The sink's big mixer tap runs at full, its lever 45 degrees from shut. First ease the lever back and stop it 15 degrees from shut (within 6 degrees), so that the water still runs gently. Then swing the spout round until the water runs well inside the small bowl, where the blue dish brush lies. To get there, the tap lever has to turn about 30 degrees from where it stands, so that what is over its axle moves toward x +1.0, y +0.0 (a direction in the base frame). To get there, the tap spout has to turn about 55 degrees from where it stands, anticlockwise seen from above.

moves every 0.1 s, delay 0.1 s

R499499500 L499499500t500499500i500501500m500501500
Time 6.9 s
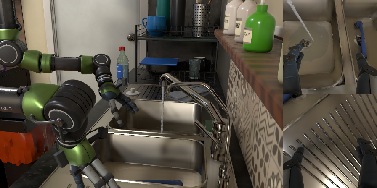C517 R474600382534594501567476430126t500425646i512574647m488574647e385536397 L486600498559578479469499405126t500575645i512426647m488426647e374541515

L500497498t500491500i500509500m500509500
L503495495499499501500t500488500i500512500m500512500
L507490489498497502500t500489500i500511500m500511500
L513485482497495503500t500489500i500511500m500511500
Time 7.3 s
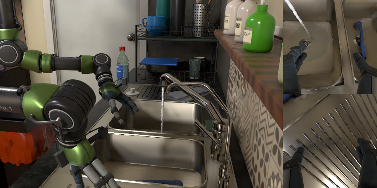C517 R474600382534594501567476430126t500425646i512574647m488574647e385536397 L487598496558579479470498405108t500564646i512438647m488438647e375541515

L517482476496493504500t500489500i500511500m500511500
L520481471495492505500t500489500i500511500m500511500
L522481469494491506500t500489500i500511500m500511500
L522481468493490507500t500489500i500511500m500511500
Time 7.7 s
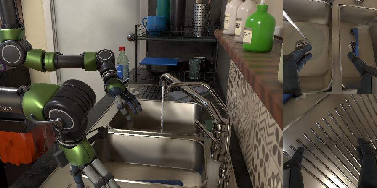C517 R474600382534594501567476430126t500425646i512574647m488574647e385536397 L494593488556581481478491403082t500550646i512451647m488451647e380541515

L522482468492490507500t500489500i500511500m500511500
L522483468492490507500t500489500i500511500m500511500
L522483468492490507500t500489500i500512500m500512500
L522483468492490506500t500488500i500512500m500512500
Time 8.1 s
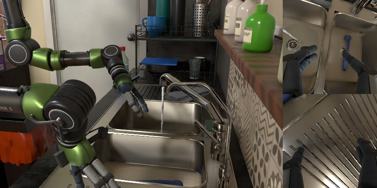C517 R474600382534594501567476430126t500425646i512574647m488574647e385536397 L501587477551584480491482402055t500537646i512464647m488464647e388540514

L522484468492490506500t500496499i500503499m500503499
L522484469492489507500t500488497i500509498m500509498
L522484469492489507500t500496499i500503499m500503499
L522484469492489507500t500489498i500509499m500509499
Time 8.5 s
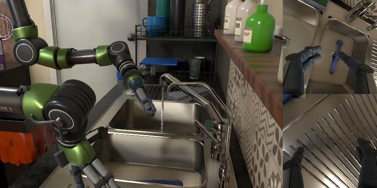C517 R474600382534594501567476430126t500425646i512574647m488574647e385536397 L509582466547586478505473404035t500526644i512473646m488473646e397538512

L522484468492490506500t500502501i500499501m500499501
L523484468492490506500t500496500i500504500m500504500
L523485468492490506500t500505502i500498501m500498501
L523484468492490506500t500504501
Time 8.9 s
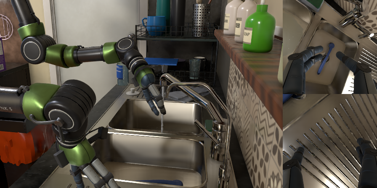C517 R474600382534594501567476430126t500425646i512574647m488574647e385536397 L517577456543587476519465408030t500524645i512476646m488476646e406536508

L523485468492491506500
L523485468492491506500
L524485468493492505500i500499500m500499500
L524485468493492505500
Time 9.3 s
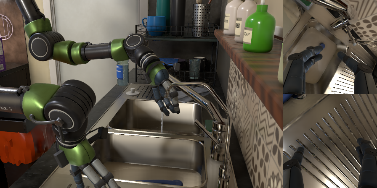C517 R474600382534594501567476430126t500425646i512574647m488574647e384536397 L525573445539588473531459414036t500528646i512474647m488474647e415532503

L523487469495494504500
L521489472496496503500
L517491477
L514493483
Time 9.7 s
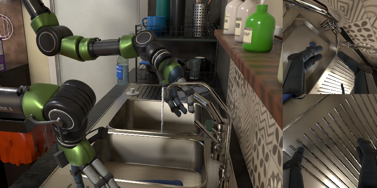C517 R474600382534594501567476430126t500425646i512574647m488574647e384536397 L533569435537588470537457418037t500528646i512474647m488474647e424526497

L509496488
L506498493
hold
L500499499500499500500
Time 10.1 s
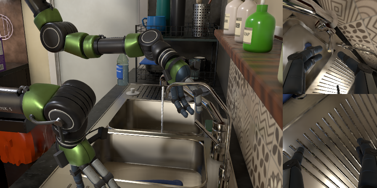C517 R474600382534594501567476430126t500425646i512574647m488574647e384536397 L535569432537588470537456418037t500528646i512474647m488474647e427523495

hold
hold
L499499501
hold
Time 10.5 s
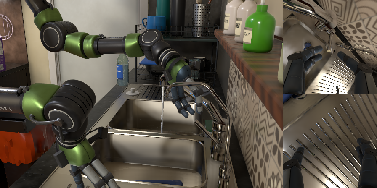C517 R474600382534594501567476430126t500425646i512574647m488574647e384536397 L535568431537588470538456418037t500528646i512474647m488474647e427523495

hold
hold
hold
L498498502
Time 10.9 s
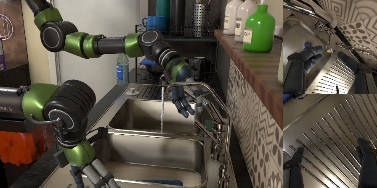C517 R474600382534594501567476430126t500425646i512574647m488574647e384536397 L536568431537588471538456418037t500528646i512474647m488474647e427523495

hold
hold
hold
L499500500t500499500i500501500m500501500
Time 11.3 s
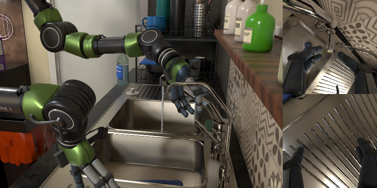C517 R474600382534594501567476430126t500425646i512574647m488574647e384536397 L535568432537588471538456418037t500528646i512474647m488474647e427524495

L502506498t500491500i500509500m500509500
L504512496t500488500i500512500m500512500
L507518494t500488500i500512500m500512500
L508520493t500496499i500503499m500503499
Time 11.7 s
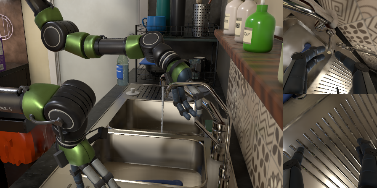C517 R474600382534594501567476430126t500425646i512574647m488574647e384536397 L537572430537588470538456418016t500517646i512484647m488484647e429522494

L507518494t500490496i500508497m500508497
L505514496t500498499i500502499m500502499
L502508498t500492497i500507498m500507498
L500504499t500487494i500510496m500511496
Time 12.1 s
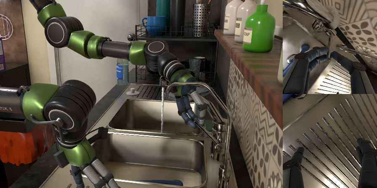C517 R474600382534594501567476430126t500425646i512574647m488574647e384536397 L539577428537588471538456418005t500512644i512489645m488489645e433519492

L499502500t500483492i500513495m500513495
L499502500t500486494i500511496m500509497
L500501500t500487495m500506498
L502499500501500500500t500489495i500510496m500505498
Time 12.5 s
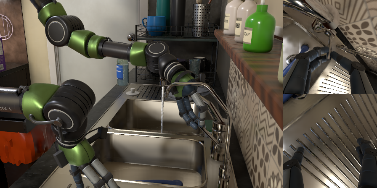C517 R474600382534594501567476430126t500425646i512574647m488574647e384536397 L540577428538588471538456419001t500509643i512490645m488493644e433518492

L505497500502498500500t500491496i500510496m500504498
L508493499502497501500t500493497i500508498m500503499
L512491498503496501500t500494498i500508497m500502499
L515489497504495501500
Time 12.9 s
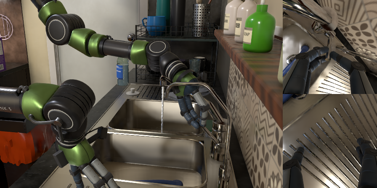C517 R474600382534594501567476430126t500425646i512574647m488574647e385536397 L542576428538589474541459419001t500509643i512489646m488492645e435516490

L517490497504495501500i500509496
L517491497504495502500t500495499i500509497
L515493498503495502500t500496499m500501500
L512494498503496502500i500507498
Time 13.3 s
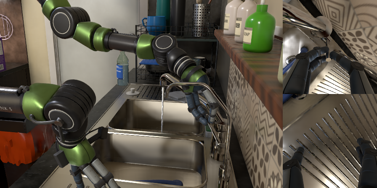C517 R474600382534594501567476430126t500425646i512574647m488574647e385536397 L547573426537591480546463419000t500509643i512490645m488493644e441509487

L508496499502497501500i500504499m500501500
L505496500t500497499i500502499
L502497501501499500500t500499500i500501500m500499501
L500498501
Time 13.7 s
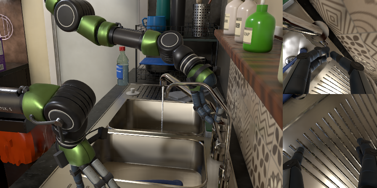C517 R474600382534594501567476430126t500425646i512574647m488574647e384536397 L550572426537592483549466420000t500509644i512491645m488493644e444505485

Lt500499500i500501500
Li500501500m500499501
Lt500500501i500500501m500498501
Lt500501500
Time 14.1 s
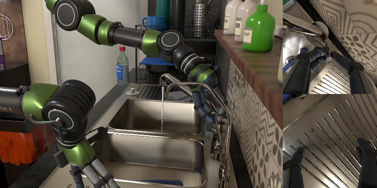C517 R474600382534594501567476430126t500425646i512574647m488574647e384536397 L550572426537592483549466420001t500510644i512491646m488492645e445505484

Lt500502500i500499500m500497501
Lt500509501i500491501m500490502
L498498501t500520502i500481501m500480502
L497496501499500498500t500524501i500476501m500476501
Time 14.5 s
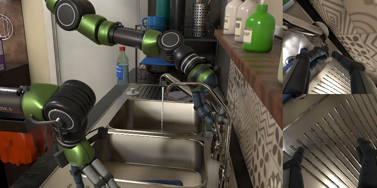C517 R474600382534594501567476430126t500425646i512574647m488574647e384536397 L550572426537592483549466420019t500519646i512483647m488482647e444505484

L496492501499500496500i500481500
L493486502498500491500
L490481506499502488500
L484479515501507487500
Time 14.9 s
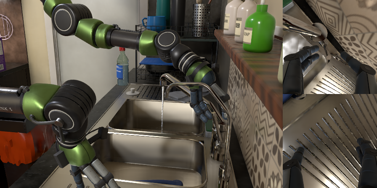C517 R474600382534594501567476430126t500425646i512574647m488574647e384536397 L549569426544588482546461420054t500536646i512464647m488465647e439512487

L481480525504512488500
L479483531507516489500
L480485532508518490500
L481487531509519491500
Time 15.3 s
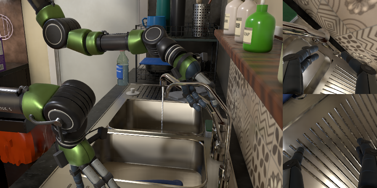C517 R474600382534594501567476430126t500425646i512574647m488574647e384536397 L543563435552583480527462412055t500537646i512464647m488465647e429522494

L483488529510519492500
L484489528511518492500
L485489528512518493500
L485490527512518493500
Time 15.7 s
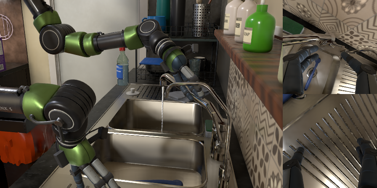C517 R474600382534594501567476430126t500425646i512574647m488574647e384536397 L538559444555581478504471404055t500537646i512464647m488465647e424527500

L486490527512518494500
L487491527513518495500
L488490527513518495500
L489490526514518496500
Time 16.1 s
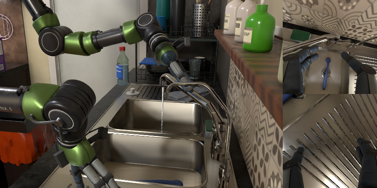C517 R474600382534594501567476430126t500425646i512574647m488574647e384536397 L534556453556580478483486403055t500537646i512464647m488465647e423528504

L489491526514518497500
L490491526514518497500
L492492528514518498500
L493492528514518498500
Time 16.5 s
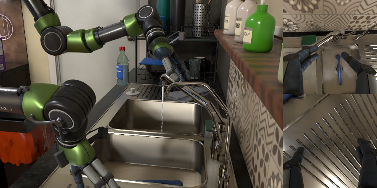C517 R474600382534594501567476430126t500425646i512574647m488574647e384536397 L531553462555581480462502407055t500537646i512464647m488465647e424528506

L495493529514518499500
L497496530514518500500
L499499530513519500500
L501503531513519501500
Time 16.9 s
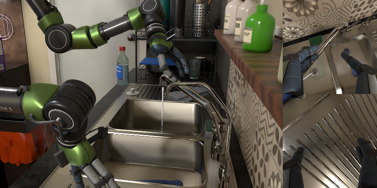C517 R474600382534594501567476430126t500425646i512574647m488574647e384536397 L530552471552583481444517419055t500537646i512464647m488465647e428526508

L501506530513518501500
L502510529512516501500
L501511524510513501500
L501510516
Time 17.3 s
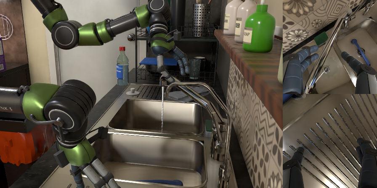C517 R474600382534594501567476430126t500425646i512574647m488574647e384536397 L531555481548586483429526434055t500537646i512464647m488465647e432523510

L500507509
L500504504502501500500
L499501502
hold
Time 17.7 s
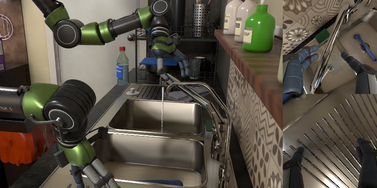C517 R474600382534594501567476430126t500425646i512574647m488574647e384536397 L531557483547587484427528437055t500537646i512464647m488465647e433522510

hold
hold
hold
hold
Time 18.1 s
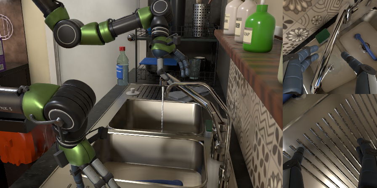C517 R474600382534594501567476430126t500425646i512574647m488574647e384536397 L531557483547587484427528437055t500537646i512464647m488465647e433522510

L498500499
hold
hold
L499499500
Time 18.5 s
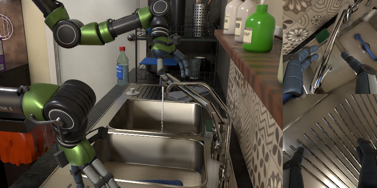C517 R474600382534594501567476430126t500425646i512574647m488574647e384536397 L531557483547587484427528437055t500537646i512464647m488465647e433522510

hold
hold
L502505499t500495500i500506500m500505500
L506512498
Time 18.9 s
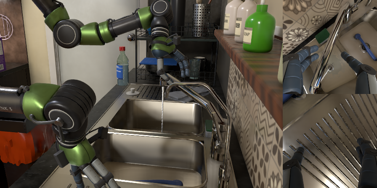C517 R474600382534594501567476430126t500425646i512574647m488574647e384536397 L531558483547587484427528437053t500536646i512465647m488465647e433522510

L509518497t500495500m500506500
L510521496t500494500i500506500m500506500
L509518497t500494500i500506500m500506500
L507514497t500494500i500506500m500506500
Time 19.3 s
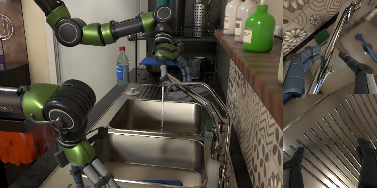C517 R474600382534594501567476430126t500425646i512574647m488574647e384536397 L535564482547587484427528437039t500528646i512472647m488472647e435520510

L504509499t500494500i500506500m500501500
L501505499t500494499i500506499
Lt500494499i500506499m500499499
L499500500t500494500i500506500
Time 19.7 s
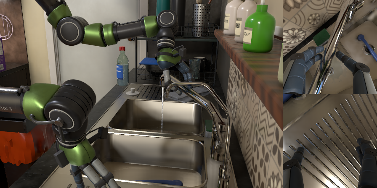C517 R474600382534594501567476430126t500425646i512574647m488574647e384536397 L536567481547587484427528437028t500521645i512479646m488474647e436520510

L497500499499499500500
L493500497499497501500t500498499i500502499m500503499
L486500493498494502500t500492496i500507497m500508498
L479500488497491502500t500487494i500513495m500513497
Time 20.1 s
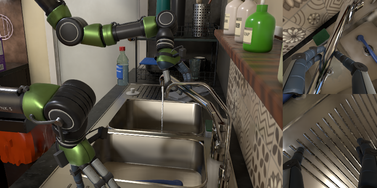C517 R474600382534594501567476430126t500425646i512574647m488574647e384536397 L534567480547587485429527435024t500518645i512480647m488475646e435521509

L472499482496487503500t500485494i500514495m500512497
L468499477495484503500i500515495m500511497
L466499472494482504500
L467499469493481504500
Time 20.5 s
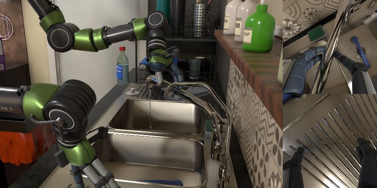C517 R474600382534594501567476430126t500425646i512574647m488574647e384536397 L525567474546588488440521423021t500518644i512481646m488478645e425527507

L469499466493481504500m500509498
L472499464493480504500
L475498463493480504500
L477498462493481504500
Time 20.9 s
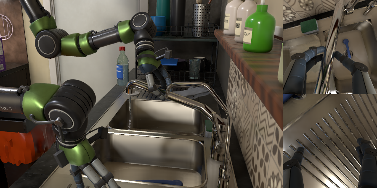C517 R474600382534594501567476430126t500425646i512574647m488574647e384536397 L516567462544589492459512410020t500518644i512480646m488480645e416531505

L481498462494482504500
L484499464494483503500t500485494m500506498
L488499469495485502500
L491499474495488502500
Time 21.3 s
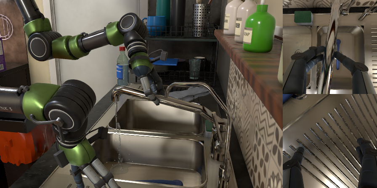C517 R474600382534594501567476430126t500425646i512574647m488574647e384536397 L511567450542591495478505403020t500518645i512480646m488480645e412533501

L494499481497492502500
L496499488498495501500
L497499494
hold
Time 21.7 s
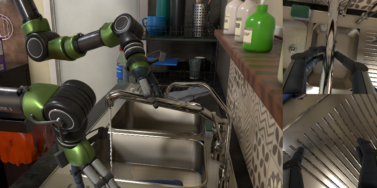C517 R474600382534594501567476430126t500425646i512574647m488574647e384536397 L510567445541591497486503401020t500518645i512480646m488480645e411533500

hold
hold
Lt500488495i500512496m500503499
L498498500t500496499i500504499m500501500
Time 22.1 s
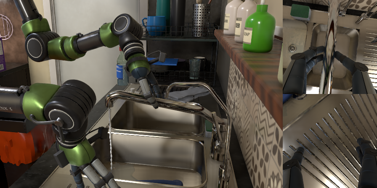C517 R474600382534594501567476430126t500425646i512574647m488574647e384536397 L510567445542591497487503401020t500518645i512480646m488480645e411533500

L497496501t500501500i500499500m500499500
L494492501t500502500i500498500m500498500
L487481504t500503500i500498500m500497500
L478468507t500504500i500497500m500497500
